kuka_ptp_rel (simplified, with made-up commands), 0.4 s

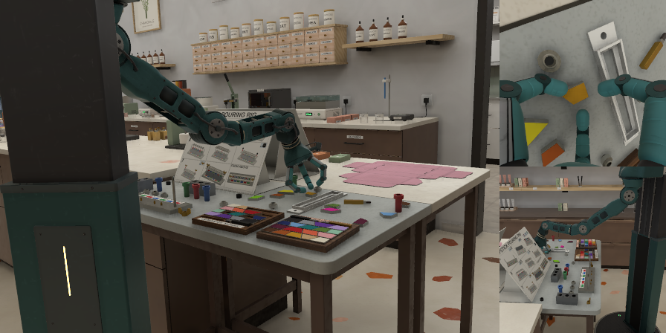R joints 46 46 51 9 -65 120, 472 -474 22, -20 -39 -90, -97 -3 23, 43, tips 0 -30 137, 26 15 136, -26 15 137. Torso joints 686. Base. Camera -947 -469 362, 97 13 -18, 13 -99 -5

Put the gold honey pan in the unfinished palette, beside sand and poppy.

PTP_REL {A1 0.00, A2 0.30, A3 -1.20, A4 0.07, A5 0.86, A6 -0.17}
GRIP(43.2)
